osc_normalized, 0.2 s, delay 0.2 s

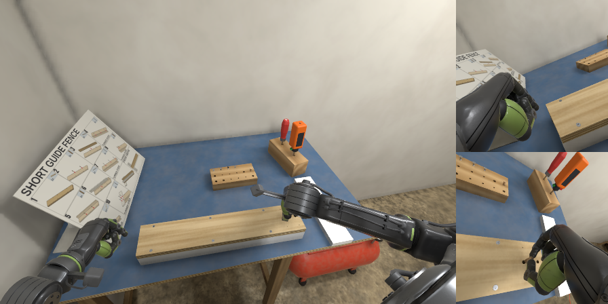R 372 -382 882, 0 0 -100, 69 -72 0, 0, tips 18 35 106, 19 53 108, 6 45 62, -10 42 56, -22 41 51. L 507 73 908, 30 -47 -83, -85 26 -46, 0, tips 21 -44 80, 17 -48 124, 6 -44 75, -10 -40 66, -22 -38 59. Base. Camera 98 -40 1448, 69 -35 -63, -45 -89 0

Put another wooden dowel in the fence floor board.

[0.004, -0.019, -0.049, 0.001, -0.044, 0.000, 1.00, 0.000, 0.000, 0.000, 0.000, 0.000, 0.000, 0.000, 0.000, 0.000, 0.000, 0.000, 0.000, 0.000, 0.000, 0.000, 0.000, 0.000, 0.000, 0.000, 0.000, 0.000, 1.00, 0.000, 0.000, 0.000, 0.000, 0.000, 0.000, 0.000, 0.000, 0.000, 0.000, 0.000, 0.000, 0.000, 0.000, 0.000, 0.000, 0.000, 0.000]
